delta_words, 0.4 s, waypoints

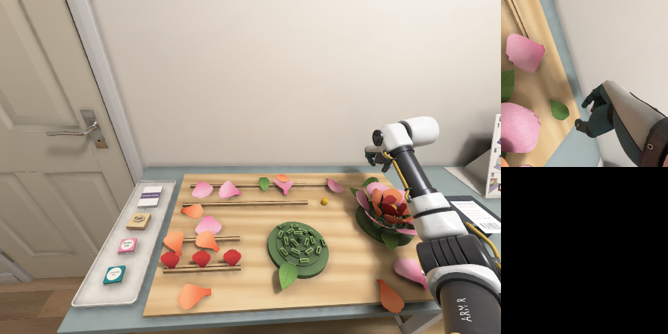R 467 416 599, 46 88 12, -41 8 91, 15, tips 15 25 124, 15 67 125, 7 44 73, -10 40 65, -21 39 59. Base. Head -24 30. Camera 515, 3 59 81, 100 -4 0

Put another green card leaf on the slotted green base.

R down 35 near 1 tipnear 1 tipright 2 close 3t500501500i500499500m500500500r500500500l500499501
